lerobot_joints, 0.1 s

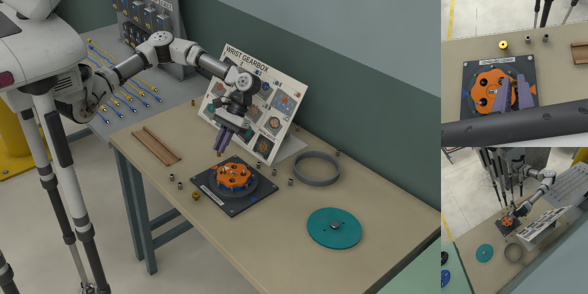R joints -12 101 94 95 43 87 94, 548 -325 120, -59 -7 -80, -12 99 0, 12. Torso joints 626. Base. Camera -139 -1209 998, 49 62 -62, 78 -63 -2
{"j1.pos": -12.4, "j2.pos": 100.9, "j3.pos": 93.8, "j4.pos": 94.8, "j5.pos": 42.6, "j6.pos": 87.1, "j7.pos": 94.0, "grip.pos": 11, "t1.pos": 626.3, "forward.pos": 0.0, "left.pos": 0.0, "turn_left.pos": 0.0}

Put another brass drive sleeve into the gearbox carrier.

{"j1.pos": -3.4, "j2.pos": 100.1, "j3.pos": 94.7, "j4.pos": 83.2, "j5.pos": 43.0, "j6.pos": 89.4, "j7.pos": 95.4, "grip.pos": 0, "t1.pos": 626.5, "forward.pos": -0.1, "left.pos": 0.0, "turn_left.pos": 0.0}
